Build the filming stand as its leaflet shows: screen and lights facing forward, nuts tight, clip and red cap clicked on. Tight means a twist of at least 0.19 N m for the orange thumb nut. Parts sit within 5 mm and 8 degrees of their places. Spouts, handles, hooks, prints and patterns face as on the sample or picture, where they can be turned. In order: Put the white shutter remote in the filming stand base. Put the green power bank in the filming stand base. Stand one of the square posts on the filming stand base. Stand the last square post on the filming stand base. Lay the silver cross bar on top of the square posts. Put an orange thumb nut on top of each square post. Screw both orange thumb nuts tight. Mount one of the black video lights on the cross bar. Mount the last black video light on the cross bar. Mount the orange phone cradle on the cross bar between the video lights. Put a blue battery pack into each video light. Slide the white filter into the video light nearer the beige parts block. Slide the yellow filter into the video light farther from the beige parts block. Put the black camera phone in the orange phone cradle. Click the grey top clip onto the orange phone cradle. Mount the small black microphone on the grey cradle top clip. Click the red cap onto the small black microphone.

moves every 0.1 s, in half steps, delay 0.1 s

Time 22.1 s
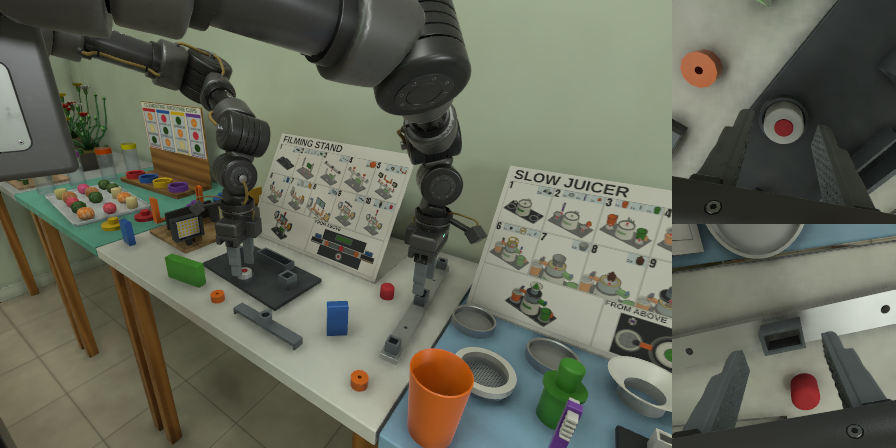C524 R543595398500600500450500413058e517492352 L447598416500600499524501597046e422502463

L428428501500514500500e487448531
L407440499500518500500e487450527
L393462501500520500500e489454522
L391480500501520503500
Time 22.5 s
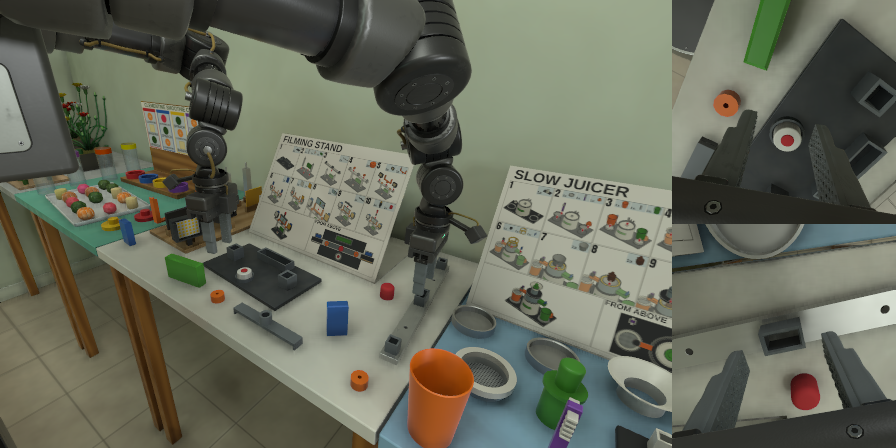C524 R543595398500600500450500413058e517492352 L433585416501600500533500594042e420492469

L404504500501516503500
L427522500499512502500
L455532500
L478530500
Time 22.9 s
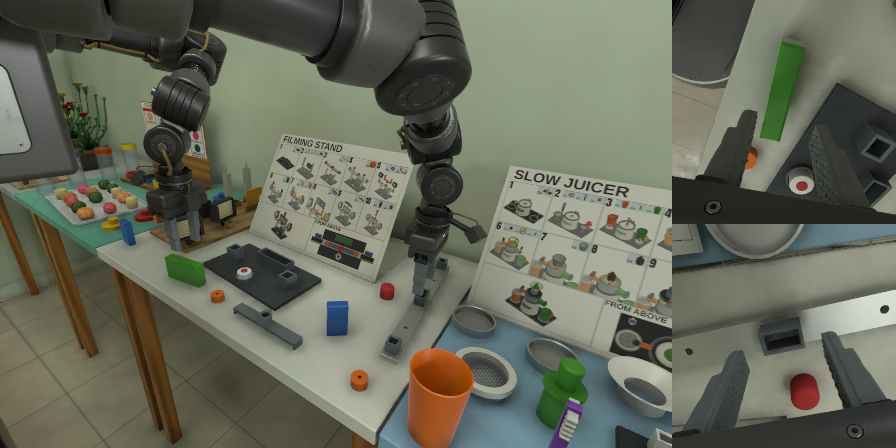C524 R543595398500600500450500413058e518492352 L416586416500600500543500590042e418491472

L493520501
L498508499
hold
hold
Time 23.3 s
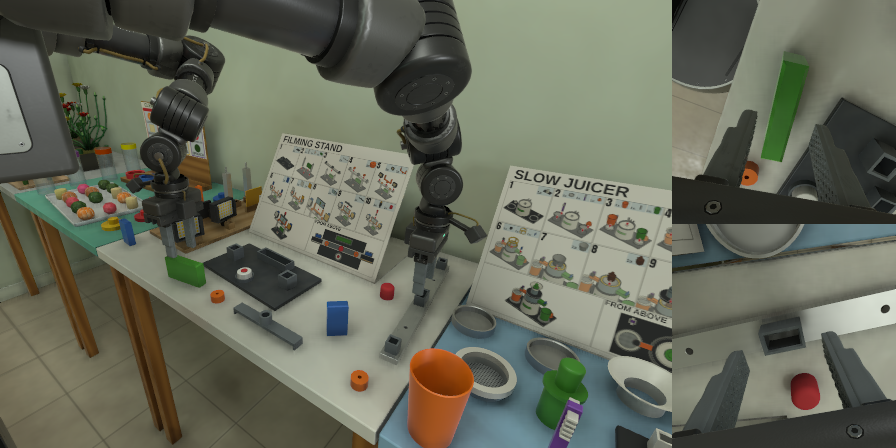C524 R543595398500600500450500413058e518492352 L414589416500600499543501590042e415496472

hold
L500518500
L500534500
L498548499502500501500
L500546500
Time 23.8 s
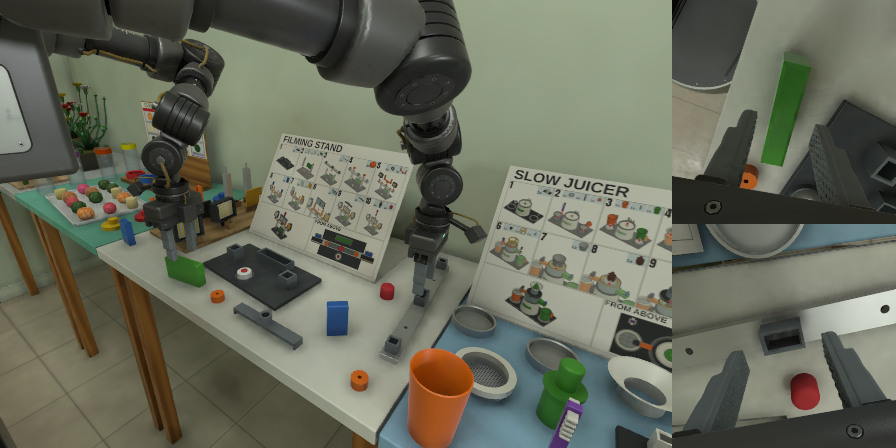C524 R543595398500600500450500413058e518492352 L415592416500600499543501590042e415499472

L499540497
L500528500
L500516500
hold
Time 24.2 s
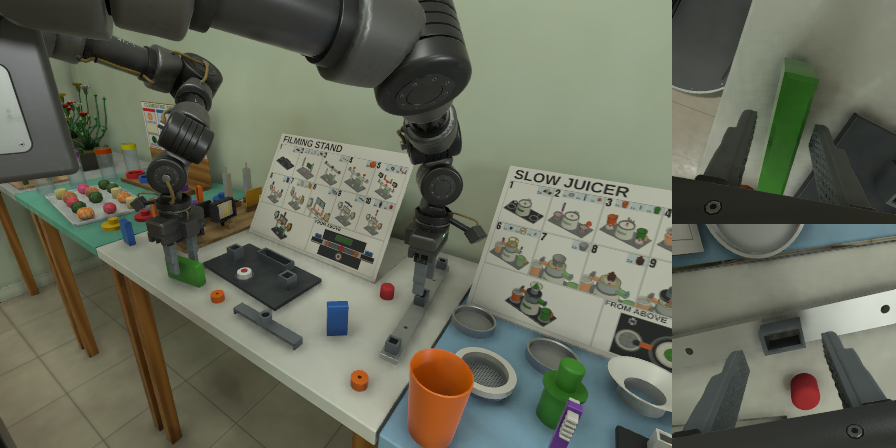C524 R543595398500600500450500413058e518492352 L415600416499600500543500590042e413505471

hold
L500500500501500498474
hold
hold
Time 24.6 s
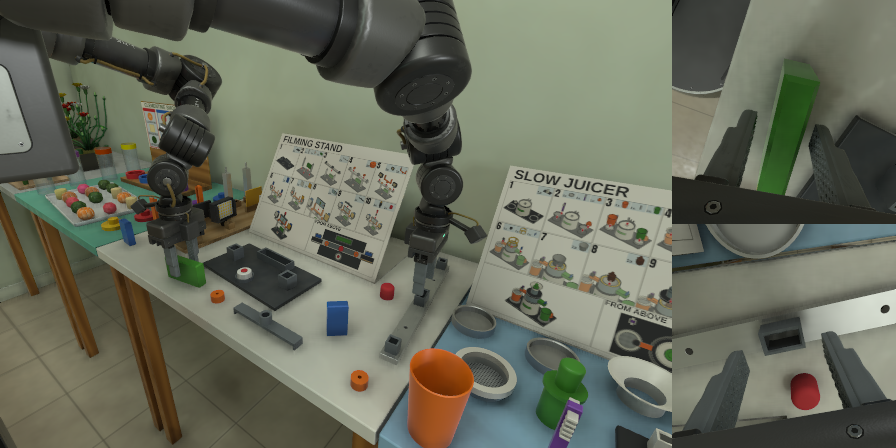C524 R543595398500600500450500413058e518492352 L415601416500600500543500590041e412506471

hold
hold
hold
L500500500500500500495
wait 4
L504480502
L513458504500502500500e516458503
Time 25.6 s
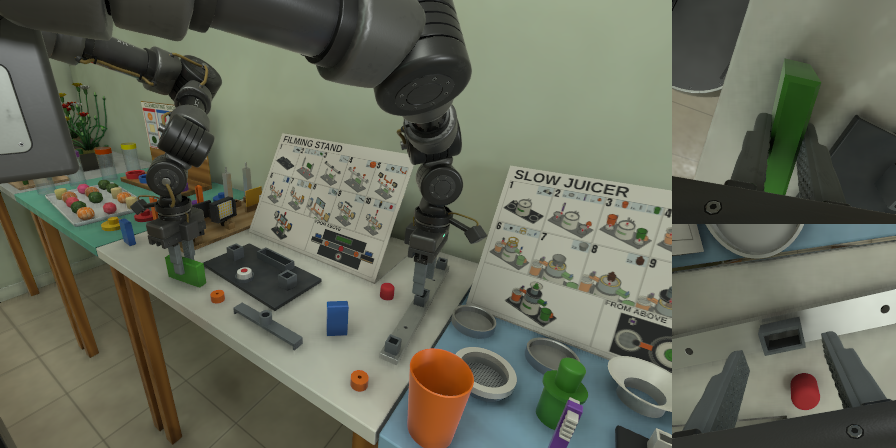C524 R543595398500600500450500413058e518492352 L415601416500600500543500590020e412506471

L539442515500506500500e521432508
L568438524500510500500
L591444533499514502500
L602454537500516500500
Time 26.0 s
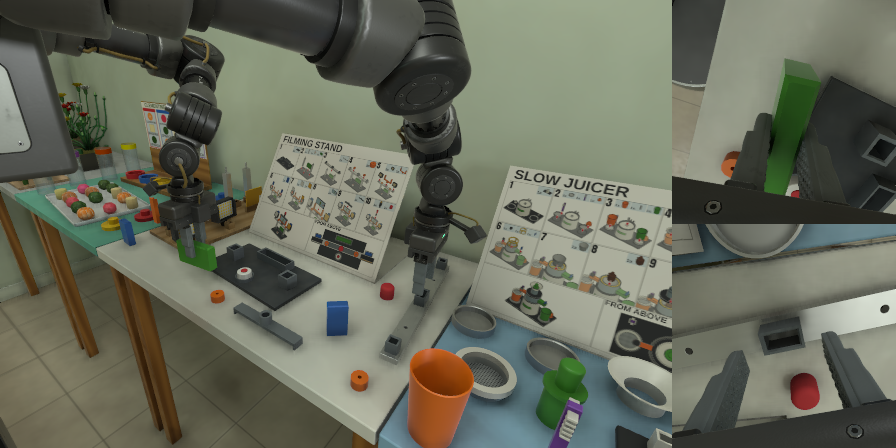C524 R543595398500600500450500413058e517492352 L423590419500600500547500588020e415496473

L606466538500518500500
L609476540501518498500
L608486539500518500500e520470486
L606496538500516500500e528482476
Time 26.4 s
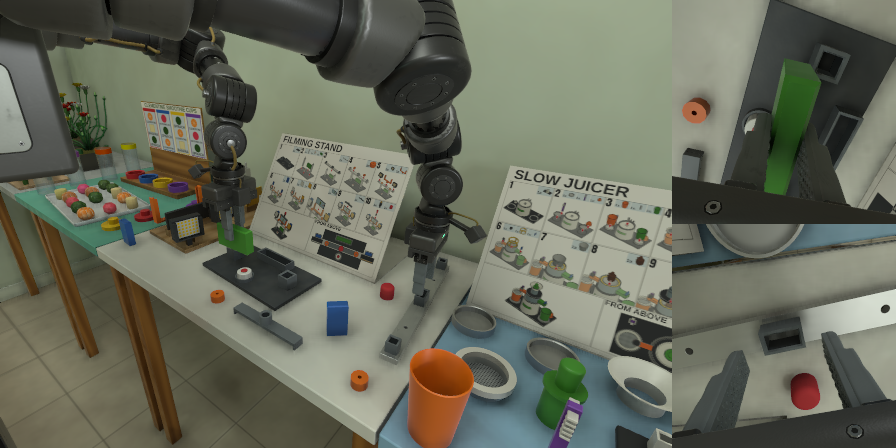C524 R543595398500600500450500413058e517492352 L444584427500600500557500582020e417486473

L592510534501512498500e526494475
L572524526501508498500
L543530517
L518530509
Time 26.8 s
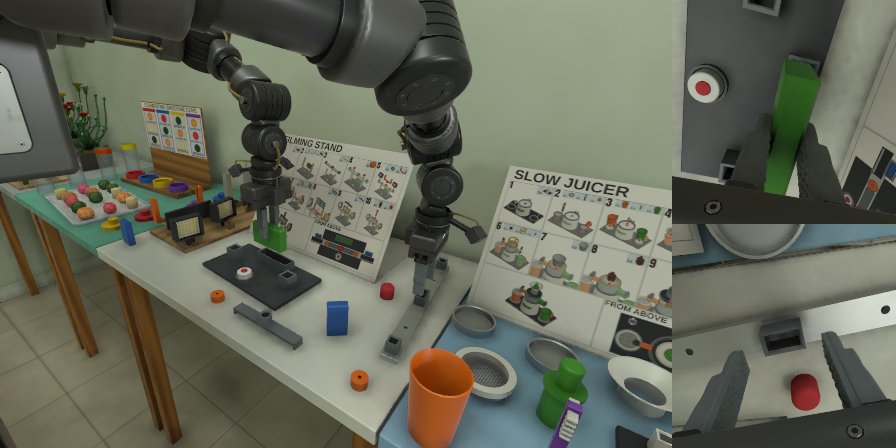C524 R543595398500600500450500413058e518492352 L461587433500600500563500577020e422485468

L504518502
L500508500
hold
hold
hold
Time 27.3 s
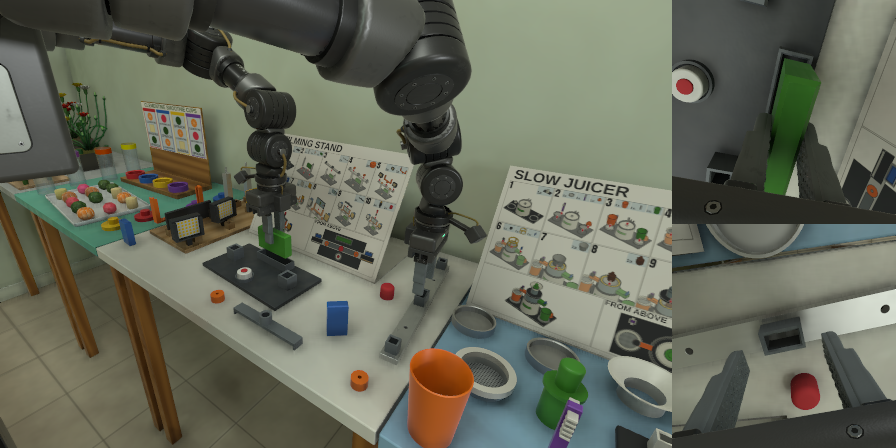C524 R543595398500600500450500413058e518492352 L462590433500600500563500577020e423488466

L498506499
L498512499
L498516499
L500516500
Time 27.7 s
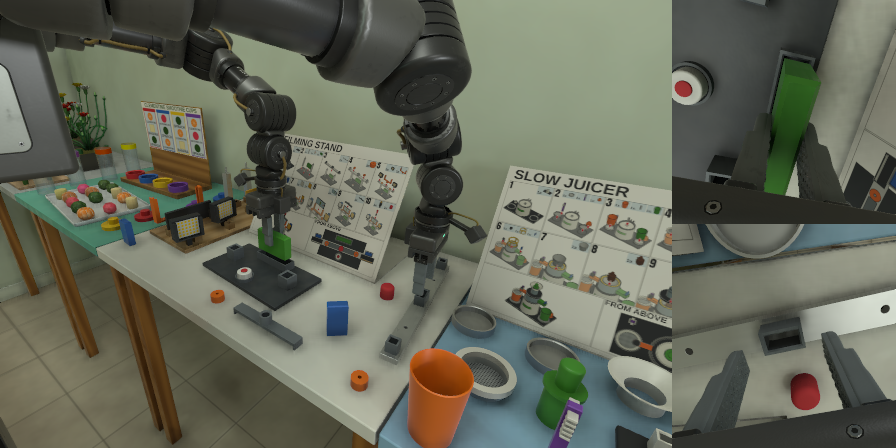C524 R543595398500600500450500413058e518492352 L462592433500600500563500577020e423489466

L500516500
L500518500
L500522500
L500524500
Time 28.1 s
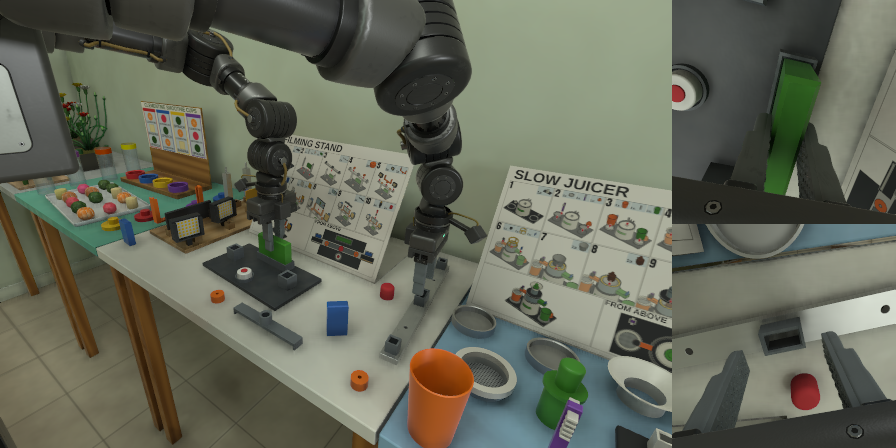C524 R543595398500600500450500413058e518492352 L462595433500600500563500577020e423491465

hold
L498506499
hold
hold
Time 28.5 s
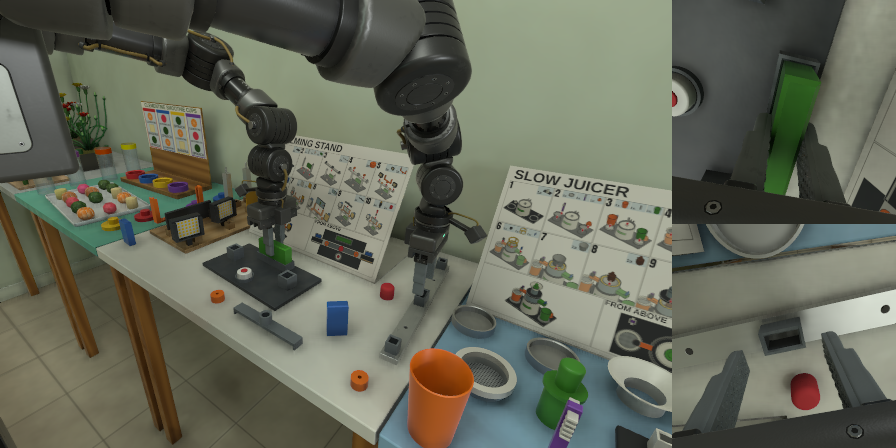C524 R543595398500600500450500413058e518492352 L462598433500600500563500577020e423493465

L500500500500502500514
hold
L500500500500500500500
hold
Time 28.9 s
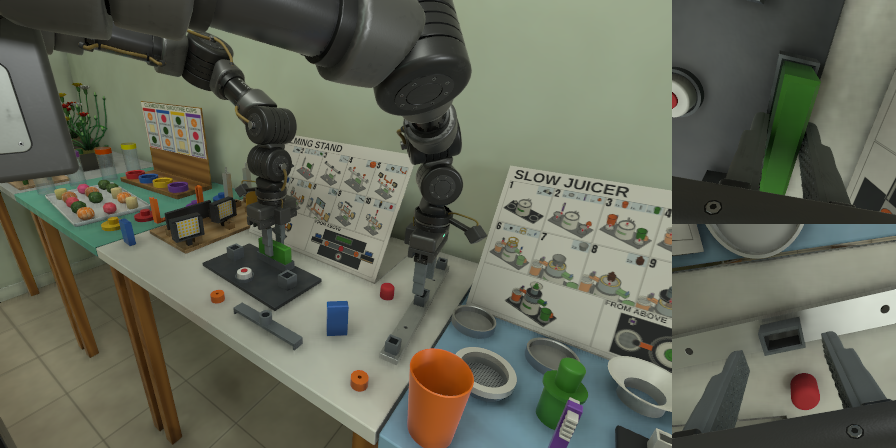C524 R543595398500600500450500413058e518492352 L462598433500600500564499577031e423493465

hold
hold
L500488500
L500468500
L496444507e497454514
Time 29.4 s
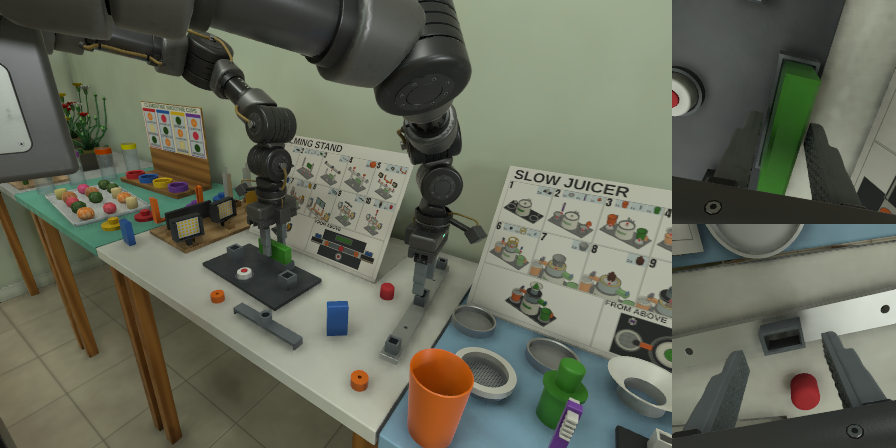C524 R543595398500600500450500413058e518492352 L462596433500600500564500577034e423493465

L490428515
L477424538
L460428563500498500500
L447438585499496502503
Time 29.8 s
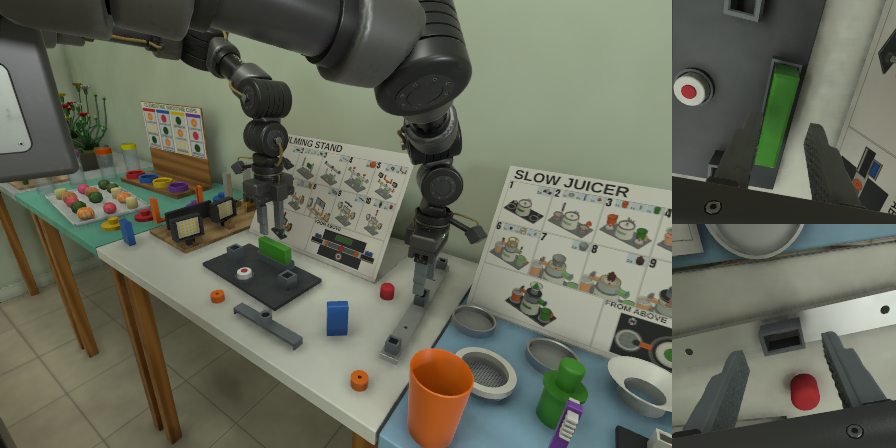C524 R543595398500600500450500413058e517492352 L459583438501600501563499577034e421483470

L442444596499494502500
L440452600500494500500e413454564
L440454600500494500500e413454555
L437458601500494500503e408456551
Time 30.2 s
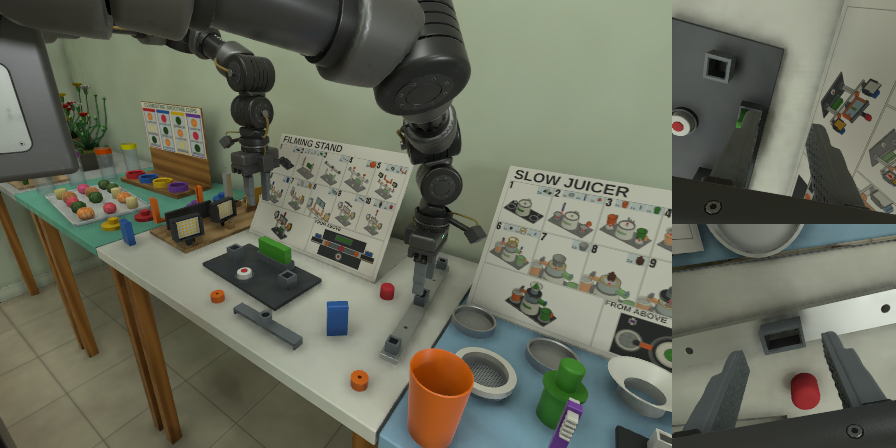C524 R543595398500600500450500413058e517492352 L448573456501600500561499580037e406474483

L437460601499494502500
L437466603500494500500
L437468605500494500500
L437472605500492500500
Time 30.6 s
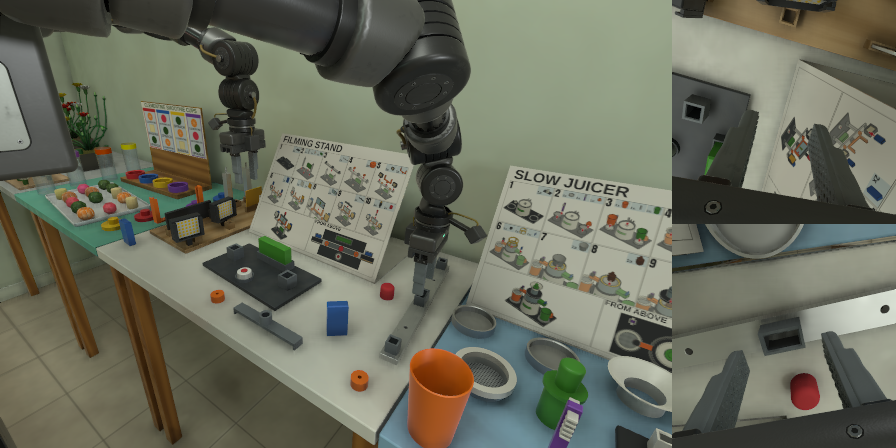C524 R543595398500600500450500413058e517492352 L437565476501600500557500582040e388467492

L437474605
L436478604502494501500e426484515
L435482606502494501500e435486510
L437488605502494501500e443492508
